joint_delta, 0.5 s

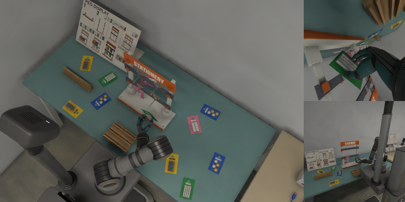R joints 37 57 20 137 125 70 46, 451 60 883, 100 6 8, -1 89 -45, 35, tips 12 16 104, 20 63 105, 5 63 105. Torso joints 586. Base. Camera -96 -290 2453, 37 23 -90, 59 -80 4

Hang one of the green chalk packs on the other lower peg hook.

R528625561421452562683485t501512498i500494499m500494499 B500500500
